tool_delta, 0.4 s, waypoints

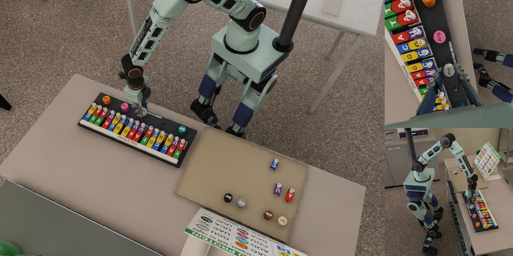R -195 1114 710, 0 100 0, 41 0 91, 31. Base. Camera 1188, 2 87 49, 100 -2 0

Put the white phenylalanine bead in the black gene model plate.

R499500504500500500491 B500500500
